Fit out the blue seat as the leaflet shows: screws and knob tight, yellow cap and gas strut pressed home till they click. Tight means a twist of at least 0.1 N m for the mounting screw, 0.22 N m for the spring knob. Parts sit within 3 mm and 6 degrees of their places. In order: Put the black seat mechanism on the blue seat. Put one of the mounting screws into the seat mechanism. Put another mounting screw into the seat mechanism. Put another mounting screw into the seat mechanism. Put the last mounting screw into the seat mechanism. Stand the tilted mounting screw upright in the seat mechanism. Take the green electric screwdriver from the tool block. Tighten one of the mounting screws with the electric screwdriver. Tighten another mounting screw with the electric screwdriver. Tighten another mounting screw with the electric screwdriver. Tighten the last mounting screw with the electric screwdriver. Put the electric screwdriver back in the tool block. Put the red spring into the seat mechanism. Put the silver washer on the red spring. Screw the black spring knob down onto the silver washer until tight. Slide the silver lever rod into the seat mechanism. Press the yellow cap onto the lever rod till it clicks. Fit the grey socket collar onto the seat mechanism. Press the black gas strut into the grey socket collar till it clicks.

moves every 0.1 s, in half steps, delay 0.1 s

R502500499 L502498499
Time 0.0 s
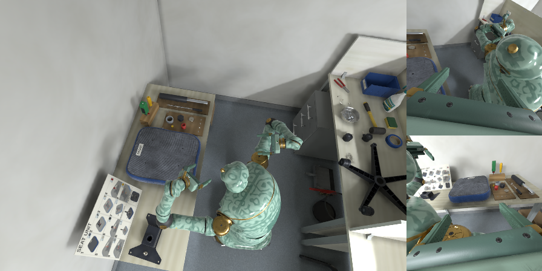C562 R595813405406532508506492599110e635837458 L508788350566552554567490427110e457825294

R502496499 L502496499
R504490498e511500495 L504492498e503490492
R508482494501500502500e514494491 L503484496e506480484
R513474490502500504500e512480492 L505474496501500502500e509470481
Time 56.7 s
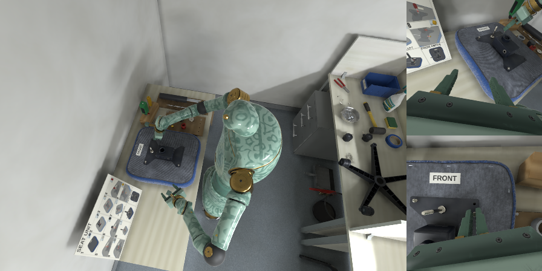C562 R426851431463593497489499599009e510805468 L458832336450564558577501564072e519759252

hold
hold
hold
R491504500
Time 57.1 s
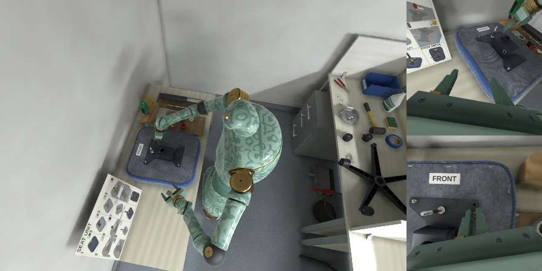C562 R426851431463593496489499599009e510806468 L458832336450564558577501564072e519759252

R480508500
R475508498
R477508498
R487510500
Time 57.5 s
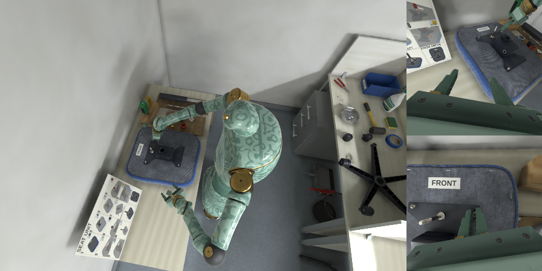C562 R422853431463593496489500599009e507804466 L458832336450564558577501564072e519759252

R496510500500502500500
R500512500
R500512500
hold
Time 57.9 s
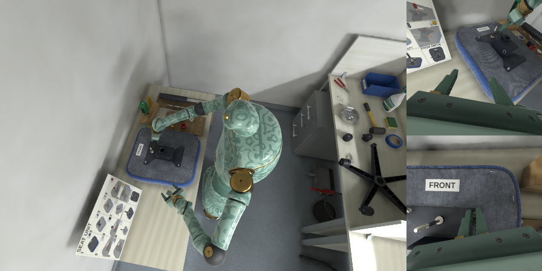C562 R420855431463593497490499600009e506804464 L458832336450564558577501564072e519759252

hold
hold
hold
R502498499500500500519
hold
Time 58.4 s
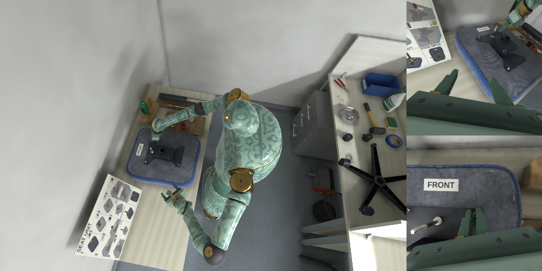C562 R420856431463593497490499600011e506804464 L458832337450564558577501564072e519759252

hold
hold
R501496502
R501472502
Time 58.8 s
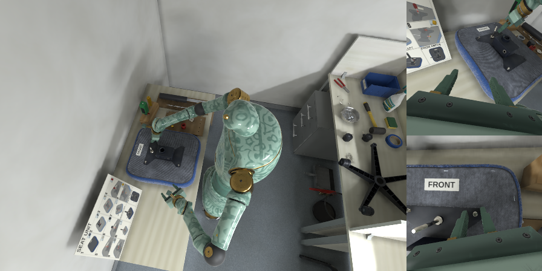C562 R420856431463593497490499599028e506804464 L458832336450564558577501564072e519759252

R506448504
R539462522500502500500
R572490541500506500500
R586502552500506500500e575526560
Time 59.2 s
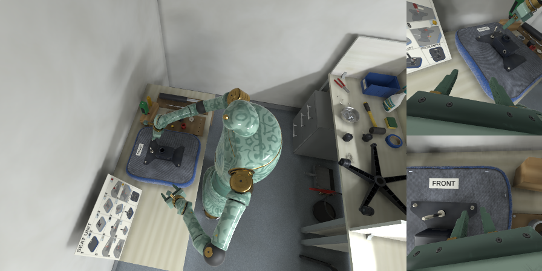C562 R426849434463593498491499600028e508804469 L458832336450564558577501564072e519759252

R592506554500506500500
R591508552499508498500
R591508552499508498500
R589510553499506498500
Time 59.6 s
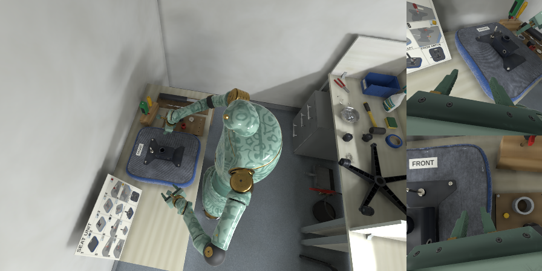C562 R448850447462593499497500600028e529808486 L458832336450564558577501564072e519759252

R591514552500506500500e584486558
R588516551500508500500e585480553
R588518551501508497500e582470552
R589520553501508497500e582458552
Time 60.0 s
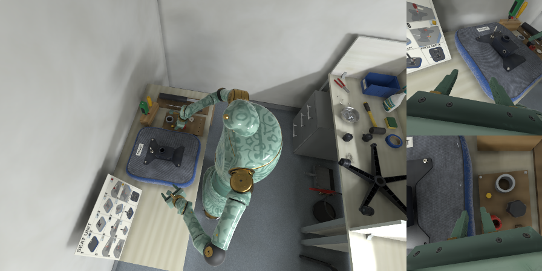C562 R464852457462593501502500600028e543805496 L458832337450564558577501564072e519759252

R589520553500508500500e581448550
R585520551500508500500e573440548
R585522551500508500500e567432544
R586522552500508500500e561426540
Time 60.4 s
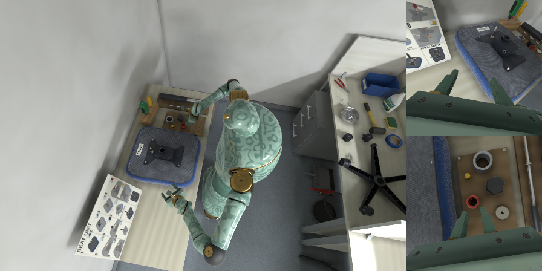C562 R486857470462593503509501600028e564790509 L458832337450564558577501564072e519759252

R588522551502508499500e552422535
R587522550502506499500e542422529
R584526547500506500500e538432520
R572536541e537462505
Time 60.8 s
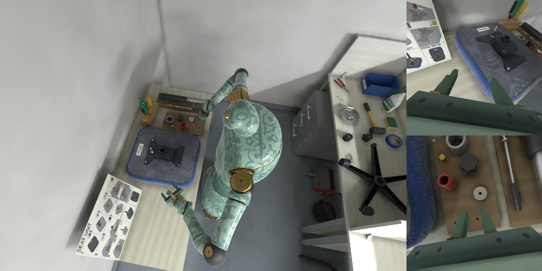C562 R505862481462592505514501599028e574773516 L458832337450564558577501564072e519759252

R558542535502504499500e537490494
R536528521
R514510507
hold
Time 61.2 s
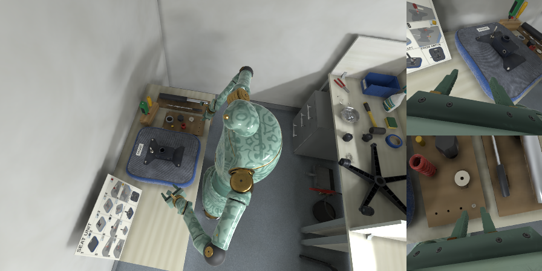C562 R513868486462592506516500599028e579772515 L458832337450564558577501564072e519759252

hold
R487514501499500498500
R475528503
R476526505
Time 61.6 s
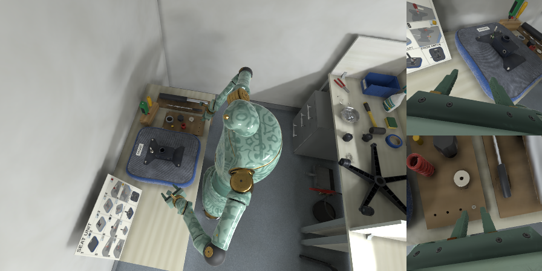C562 R511871486463593506516500599028e578773514 L458832336450564558577501564072e519759252

R483518501
R491512500
R496508500
hold
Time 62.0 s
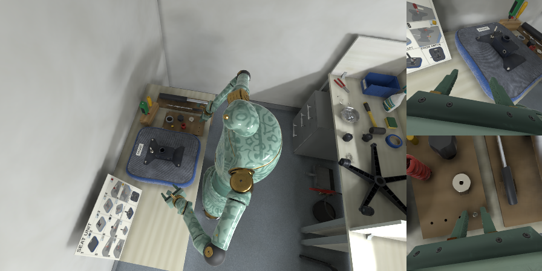C562 R507875486463593506516500599028e576779513 L458832336450564558577501564072e519759252

R500502500498502501472
L500500500
hold
hold
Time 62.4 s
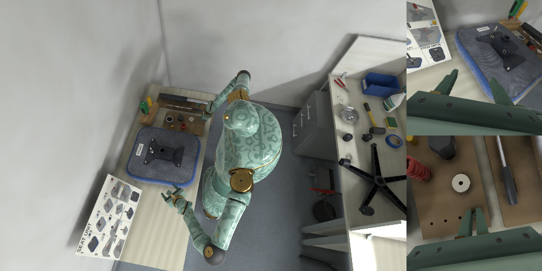C562 R507875486463593506517501599009e577779513 L458832336450564558577501564072e519759252

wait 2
R501474502
R497446495500498500500
R485438463500494500500e485476511
R472444427499492498500e489520494
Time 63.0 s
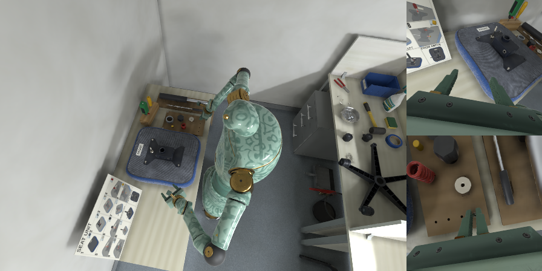C562 R507869486463593505516501599009e575773515 L458832337450564558577501564072e520759252

R467446411500490500500
R467450411500488500500
R465454411500488500500
R464458409500490500500e472588454
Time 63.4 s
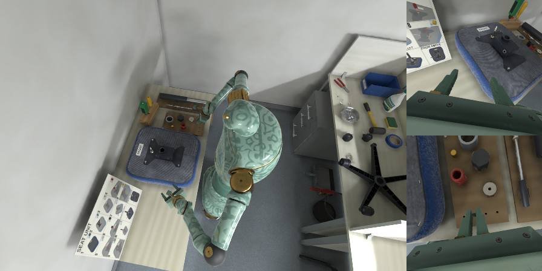C562 R501857468463593503509500600009e572781513 L458832336450564558577501564072e519759252

R464464404499490498500e463598440
R463472402499490498500e454598431
R460482401500490500500e445590420
R460488401500488500500e443578412
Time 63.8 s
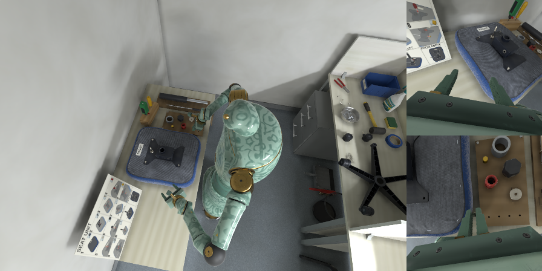C562 R491849445463593499500501600009e560807495 L458832336450564558577501564072e519759252

R462494401500488500500e444566409
R463502402498490501500e445554411
R467512416500492500500
R476520434500494500500
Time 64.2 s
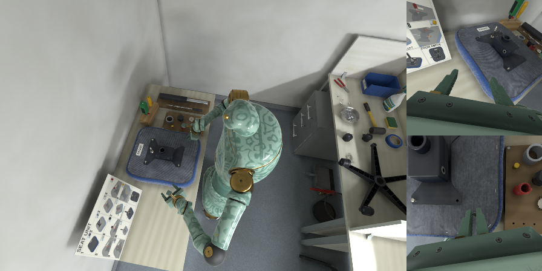C562 R483848423463593496492501600009e548819476 L458832336450564558577501564072e520759252

R488514464498496501500
R498506490
hold
hold
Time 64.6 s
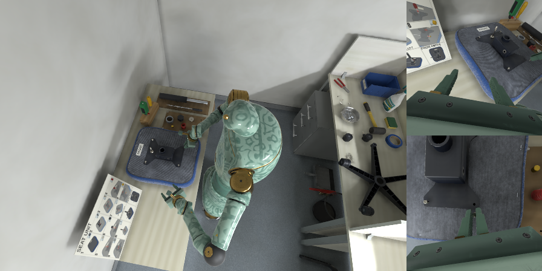C562 R480851417463593495489501599009e546820473 L458832336450564558577501564072e520759252

R489502501501500502500
R478506499
R472508497
R475508498
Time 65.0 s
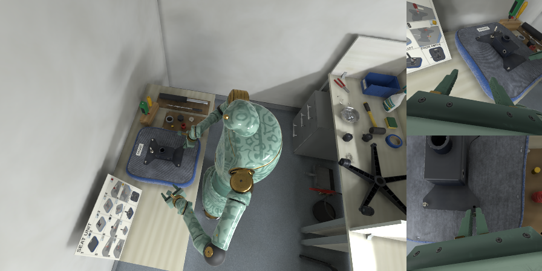C562 R477852416463593496489500599009e543820472 L458832336450564558577501564072e520759252

R487508500
R498510501
R501512502
R500512500
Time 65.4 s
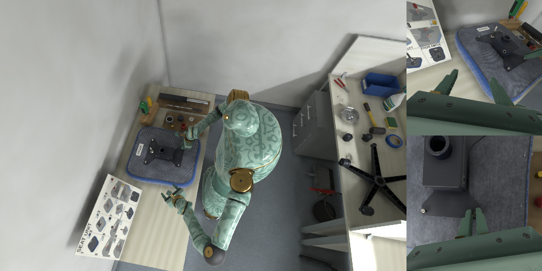C562 R475854416463593496489500599009e542819472 L458832336450564558577501564072e520759252

R500506500
R501502502503502501500
hold
R501498502500500500500
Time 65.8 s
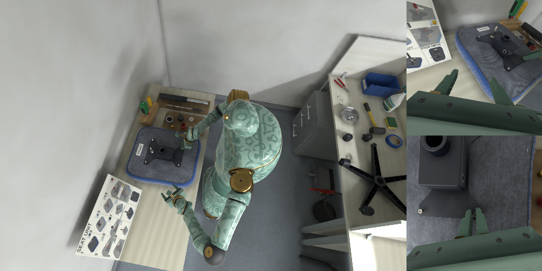C562 R475856416462593496490500599009e542819472 L458832336450564558577501564072e520759252

hold
hold
R501498502500500500519
hold
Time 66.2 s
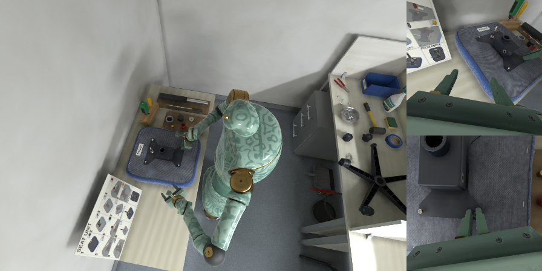C562 R475856416462593496490500599014e542819472 L458832336450564558577501564072e520759252

hold
hold
R501494497
R499470498
R495446503497504499500
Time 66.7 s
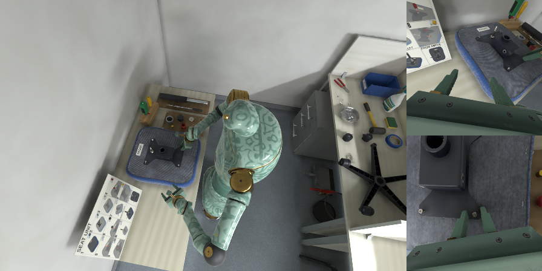C562 R475854416463593496490500599028e542819472 L458832336450564558577501564072e519759252

R475440514489526494500e487508467
R453448527480550490500e478512448
R448466531476568487500e474512439
R452480529473582484500e472510431
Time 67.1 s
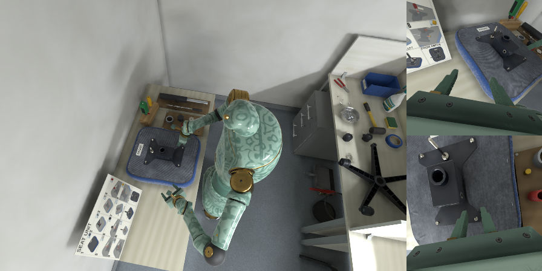C562 R468842420466594495516511598028e539821465 L458832336450564558577501564072e519759252

R450484530472588482500e466502428
R443482533474588483500e454494426
R436482537478588482500e442484428
R433484540480588481500e432474435
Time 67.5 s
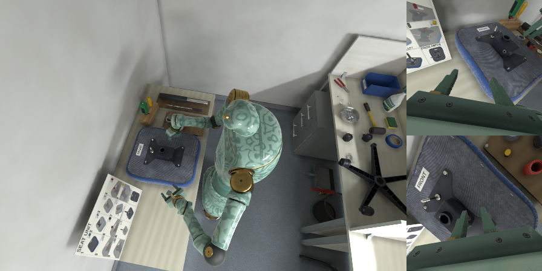C562 R455839427476597494574522563028e531821450 L458832336450564558577501564072e520759252

R435484539483590482500
R438482538487590482500
R443482533489590481500
R448484531492588482500
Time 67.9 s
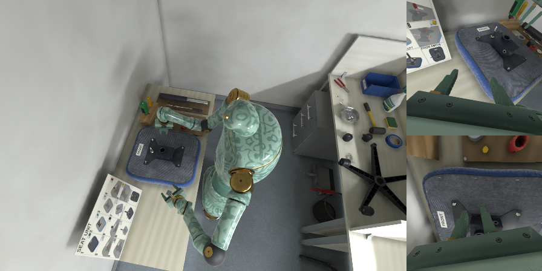C562 R440835437489599493599510491028e511811435 L458832336450564558577501564072e519759252

R443482533493576486500
R440480537497560488500
R461486525499534494500
R485494511502512499500
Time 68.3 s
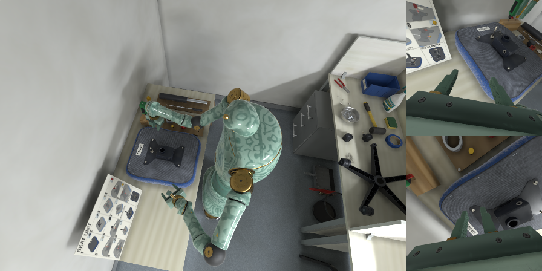C562 R429832443496600492586500449028e499800437 L458832337450564558577501564072e520759252

hold
hold
B500500501
B500500509
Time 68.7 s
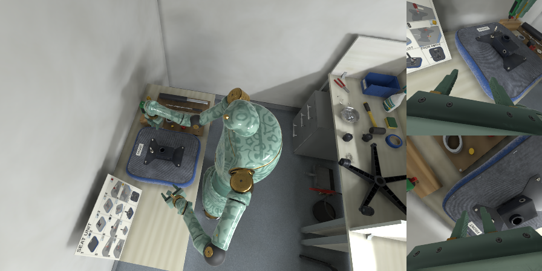C562 R428832443495600493586500448028e499800437 L458832336450564558577501564072e520759252

B501500525
B501501542
B502501554
B502501562
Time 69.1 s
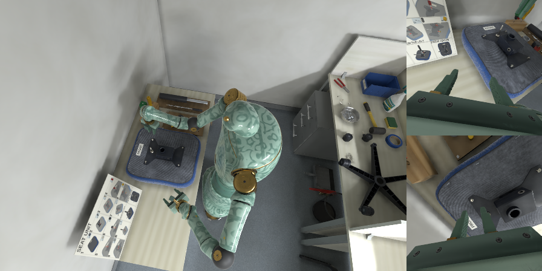C562 R423832430496600492590501456028e495800432 L462832327445564553570501571072e528759249

B502501565
B502502562
B502501554
B501501542
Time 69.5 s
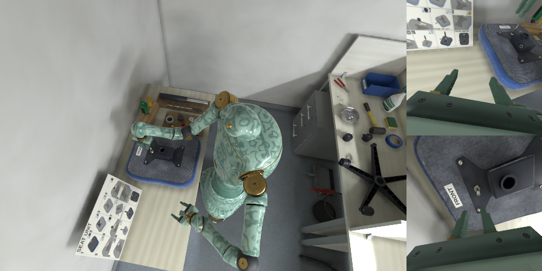C562 R415832398497600492597501476028e484800414 L475832305435564541554501584072e559759243

B500501526
hold
hold
hold
